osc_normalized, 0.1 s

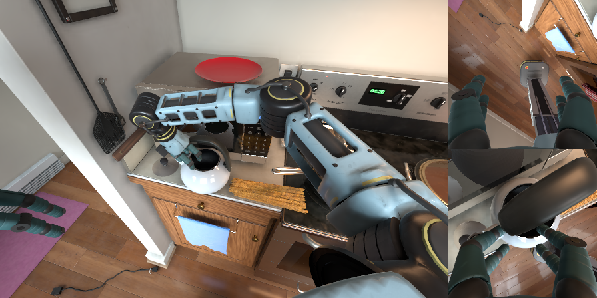R 542 -145 132, 2 -34 -94, -93 -34 10, 46, tips 19 -31 132, 19 30 131, -19 30 131, -19 -30 131. L 367 192 298, 0 0 -100, 0 -100 0, 112, tips 19 66 131, 19 -66 131, -19 -66 131, -19 66 131. Camera 125 -39 579, 62 -36 -70, -50 -87 0

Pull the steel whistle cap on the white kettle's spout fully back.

[0.025, 0.027, 0.069, 0.000, 0.000, 0.000, 0.21, 0.000, 0.000, 0.000, 0.000, 0.000, 0.000, 0.000, 0.000, 0.000, 0.000, 0.000, 0.000, 0.002, -0.002, 0.000, 0.000, 0.000, 0.000, -1.00, 0.000, 0.000, 0.000, 0.000, 0.000, 0.000, 0.000, 0.000, 0.000, 0.000, 0.000, 0.000]
